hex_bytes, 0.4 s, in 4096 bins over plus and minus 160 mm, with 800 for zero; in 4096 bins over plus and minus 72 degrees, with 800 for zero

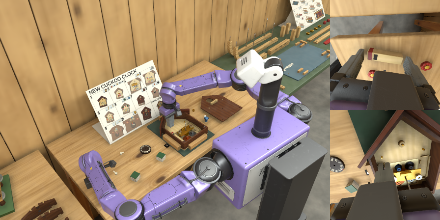R -26 1105 1205, 0 100 0, 76 0 65, 3. L -339 1157 830, 0 100 0, -47 0 88, 94. Base. Camera 2031, -3 64 77, 100 5 0

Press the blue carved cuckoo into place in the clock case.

7AD9D470C802806BC189E8057FE8078047FF80049C800800800
